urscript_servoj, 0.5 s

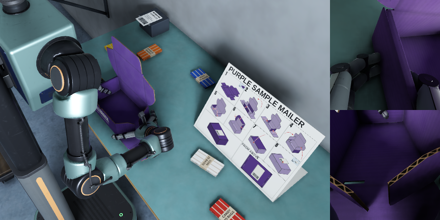R joints -22 13 101 72 -79 -7, 293 -105 24, 5 85 -53, 100 -6 0, 126, tips 0 -94 132, 12 93 135, -12 93 134. L joints -39 -1 119 41 -52 59, 315 113 28, 51 -52 -69, -33 -86 40, 9, tips 0 12 143, 12 -14 145, -12 -13 145. Torso joints 851. Base. Camera -157 -857 1150, 41 50 -77, 77 -63 0
servoj([-0.3845, 0.2278, 1.7549, 1.2500, -1.3810, -0.1226]) # right
rq_move(0) # right
set_thumb([0.000, -0.094, 0.132]) # right
set_index([0.012, 0.093, 0.135]) # right
set_middle([-0.012, 0.093, 0.134]) # right
servoj([-0.6782, -0.0172, 2.0755, 0.7089, -0.9082, 1.0339]) # left
rq_move(238) # left
set_thumb([0.000, 0.012, 0.143]) # left
set_index([0.012, -0.014, 0.145]) # left
set_middle([-0.012, -0.013, 0.145]) # left
set_torso([0.851])
set_base([0.000, 0.000, 0.0000])

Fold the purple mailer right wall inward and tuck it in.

servoj([-0.3826, 0.2286, 1.7563, 1.2505, -1.3831, -0.1199]) # right
set_thumb([0.000, -0.093, 0.134]) # right
set_index([0.012, 0.093, 0.134]) # right
set_middle([-0.012, 0.095, 0.133]) # right
servoj([-0.6753, 0.0016, 2.0581, 0.7610, -0.9027, 0.9970]) # left
rq_move(254) # left
set_thumb([0.000, 0.006, 0.141]) # left
set_index([0.012, -0.009, 0.144]) # left
set_middle([-0.012, -0.008, 0.144]) # left
set_torso([0.850])
set_base([0.000, 0.000, -0.0004])
